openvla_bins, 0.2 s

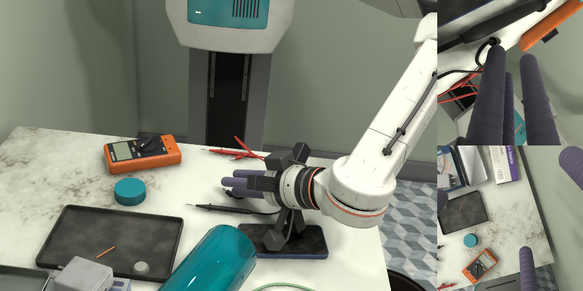R -365 -245 626, -20 98 0, -89 -18 -42, 116. L 28 64 868, -68 1 74, -73 -12 -67, 18. Camera 579, 5 -82 -57

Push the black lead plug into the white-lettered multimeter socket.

128 128 128 128 128 128 255 124 134 134 128 133 131 40
